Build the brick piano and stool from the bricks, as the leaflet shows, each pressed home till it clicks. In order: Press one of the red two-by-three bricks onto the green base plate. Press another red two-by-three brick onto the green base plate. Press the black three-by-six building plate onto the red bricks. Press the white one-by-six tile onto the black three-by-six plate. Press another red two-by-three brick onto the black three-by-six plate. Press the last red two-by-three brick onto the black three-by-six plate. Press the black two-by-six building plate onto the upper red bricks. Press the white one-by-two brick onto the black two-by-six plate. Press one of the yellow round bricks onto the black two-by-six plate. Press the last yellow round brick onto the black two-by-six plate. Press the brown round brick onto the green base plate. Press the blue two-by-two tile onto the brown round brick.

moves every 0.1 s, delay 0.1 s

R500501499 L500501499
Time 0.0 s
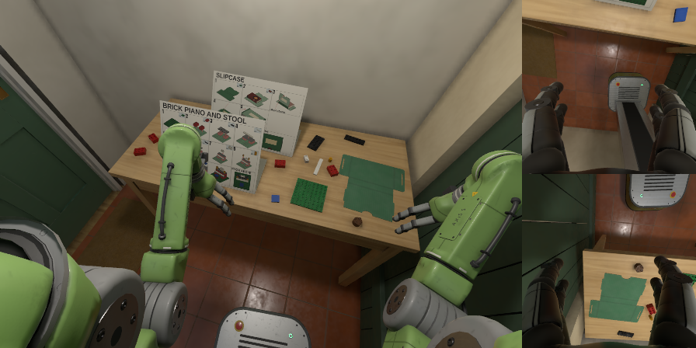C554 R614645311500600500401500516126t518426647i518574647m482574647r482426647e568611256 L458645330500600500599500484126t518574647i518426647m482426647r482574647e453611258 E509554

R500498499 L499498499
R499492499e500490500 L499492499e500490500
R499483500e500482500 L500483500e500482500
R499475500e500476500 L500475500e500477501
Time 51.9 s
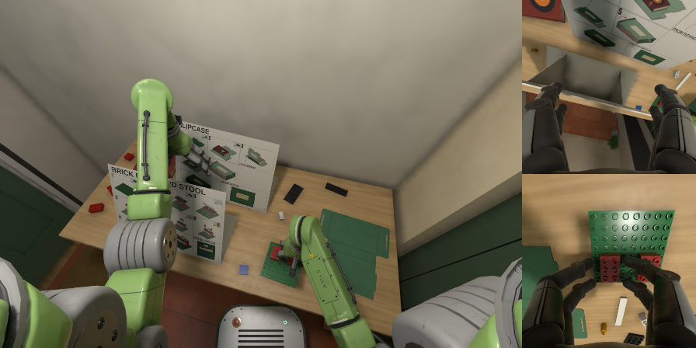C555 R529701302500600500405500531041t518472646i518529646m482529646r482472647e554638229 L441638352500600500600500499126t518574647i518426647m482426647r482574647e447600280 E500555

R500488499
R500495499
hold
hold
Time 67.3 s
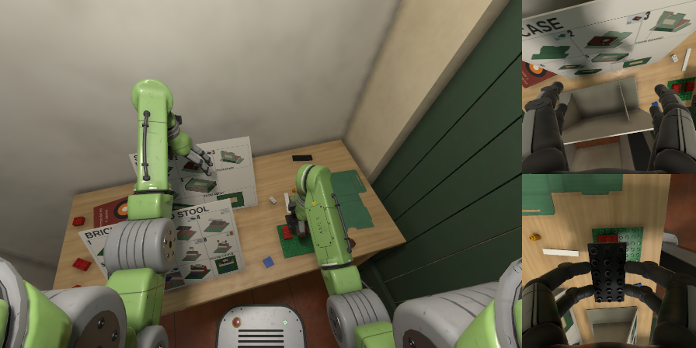C555 R534682329500600500518500402041t518470631i518527630m482528631r482471630e547630254 L441638352500600500600500499126t518574647i518426647m482426647r482574647e447600280 E500555

R499530498
R499529499502500499500
R500527499
R500523499
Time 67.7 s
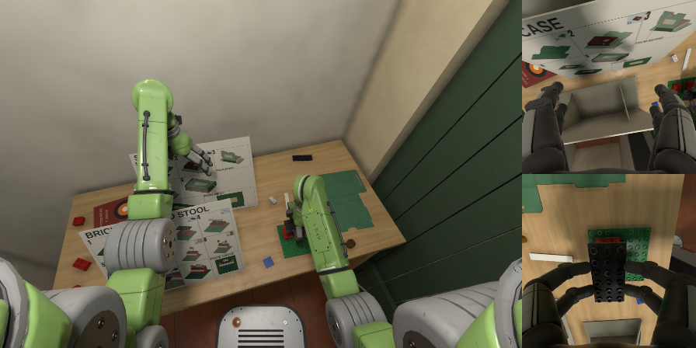C555 R534694328502600501518501402041t518470631i518527630m482528631r482471630e547634252 L441638352500600500600500499126t518574647i518426647m482426647r482574647e447600280 E500555

R500519499501501500500
R500515499
R500508499
hold
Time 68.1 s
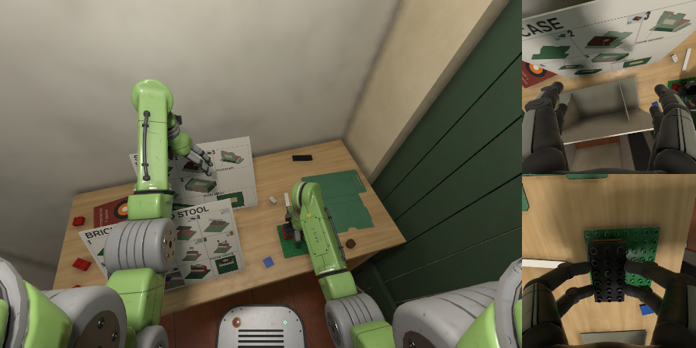C555 R533701328502600501517501402041t518470631i518527630m482528631r482471630e547636252 L441638352500600500600500499126t518574647i518426647m482426647r482574647e447600280 E500555

hold
R500504499500499501500
R500507499m500496498
R500508499499499501500
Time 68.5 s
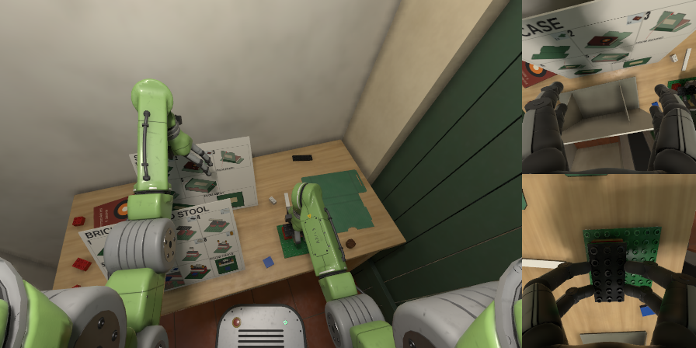C555 R533702328501600501518501402041t518470631i518527630m482528631r482471630e547636252 L441638352500600500600500499126t518574647i518426647m482426647r482574647e447600280 E500555

R499507499
R499505500i500497500
R500504500
hold
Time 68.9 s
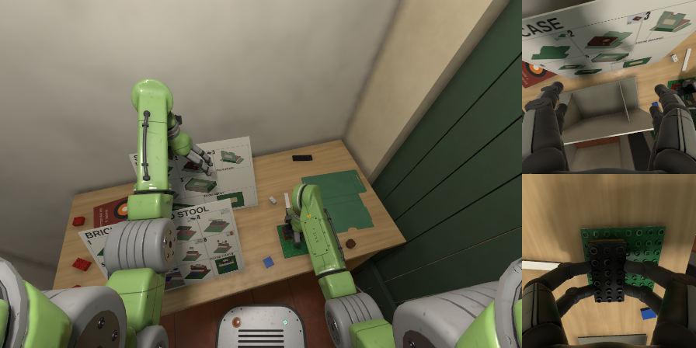C555 R533704328500600501519500402041t518470631i518527630m482527630r482471630e547636252 L441638352500600500600500499126t518574647i518426647m482426647r482574647e447600280 E500555

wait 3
R500501499
R500502499
R500503499
R500505499
